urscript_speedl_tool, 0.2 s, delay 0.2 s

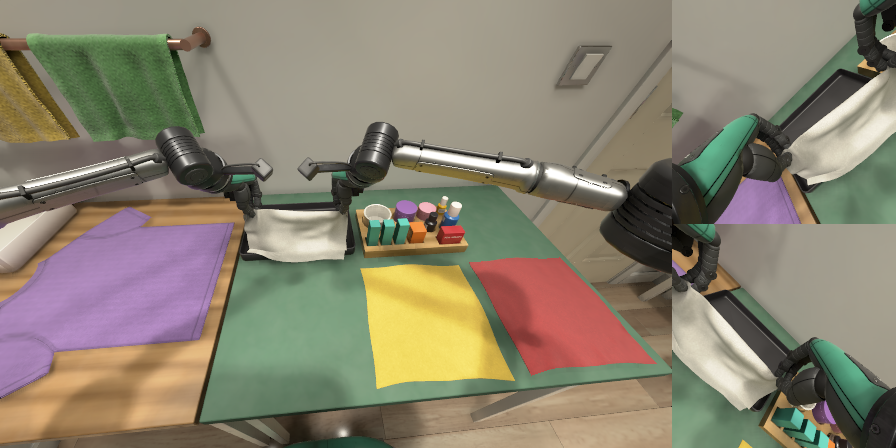R 20 370 430, 0 100 -1, -27 1 96, 0, tips 15 45 122, 23 56 125, 5 54 123, -11 43 56, -22 42 51. L -187 371 415, 0 100 -1, -9 -1 -100, 0, tips 17 -46 121, 24 -58 125, 5 -55 124, -10 -43 56, -22 -42 51. Base. Head -5 36. Camera 1283, 1 70 72, 100 -1 0

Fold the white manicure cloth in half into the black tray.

speedl(in_tool([-0.006, 0.042, 0.037, 0.00, 0.00, 0.00]), a=5) # right
rq_move(255) # right
set_thumb([0.000, 0.000, 0.000]) # right
set_index([0.000, 0.000, 0.000]) # right
set_middle([0.000, 0.000, 0.000]) # right
set_ring([0.000, 0.000, 0.000]) # right
set_little([0.000, 0.000, 0.000]) # right
speedl(in_tool([-0.007, -0.041, 0.038, 0.00, 0.00, 0.00]), a=5) # left
rq_move(255) # left
set_thumb([0.000, 0.000, 0.000]) # left
set_index([0.000, 0.000, 0.000]) # left
set_middle([0.000, 0.000, 0.000]) # left
set_ring([0.000, 0.000, 0.000]) # left
set_little([0.000, 0.000, 0.000]) # left
set_base([0.000, 0.000, 0.00])
set_head([0.00, 0.00])
